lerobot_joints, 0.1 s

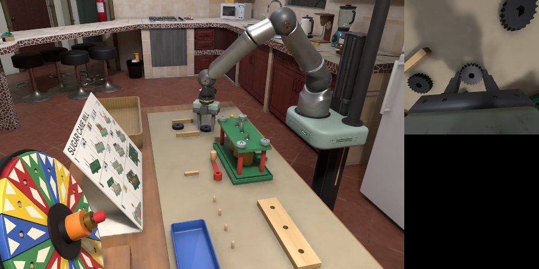R joints -24 42 -33 102 30 45 96, 565 -1 27, 0 0 -100, -87 49 0, 49. Torso joints 507. Base. Camera 854 1173 592, -20 -87 -45, -98 22 1
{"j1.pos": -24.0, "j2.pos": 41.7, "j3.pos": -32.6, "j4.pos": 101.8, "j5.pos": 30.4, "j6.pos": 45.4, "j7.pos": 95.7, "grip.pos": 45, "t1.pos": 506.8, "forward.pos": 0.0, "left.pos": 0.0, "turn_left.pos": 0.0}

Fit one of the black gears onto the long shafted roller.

{"j1.pos": -24.5, "j2.pos": 40.1, "j3.pos": -33.3, "j4.pos": 101.7, "j5.pos": 29.2, "j6.pos": 46.8, "j7.pos": 95.6, "grip.pos": 36, "t1.pos": 507.0, "forward.pos": 0.0, "left.pos": -0.1, "turn_left.pos": 0.0}
